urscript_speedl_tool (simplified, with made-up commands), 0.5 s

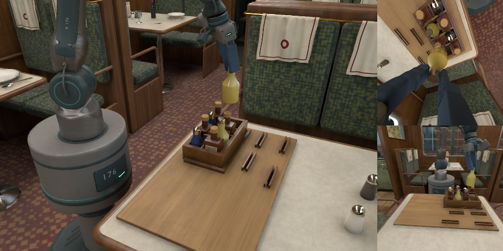R 131 328 951, 29 95 8, -29 0 96, 25. Base. Camera 619, -1 50 87, 100 1 0

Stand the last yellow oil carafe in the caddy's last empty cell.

speedl(in_tool([-0.001, 0.044, 0.135, -0.05, 0.00, -0.16]), a=5)
rq_move(210)
set_base([0.000, 0.000, 0.000])
